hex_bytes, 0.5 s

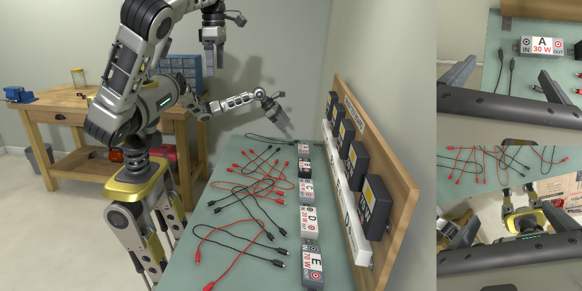R -12 155 857, 0 100 0, -24 0 -97, 110. L 327 516 1267, 65 74 -15, -34 11 -93, 110. Base. Camera 1474, -1 44 90, 100 3 0

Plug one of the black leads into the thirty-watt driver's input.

8008008008008008000006ED8B797C83C7EA5BD000800800800
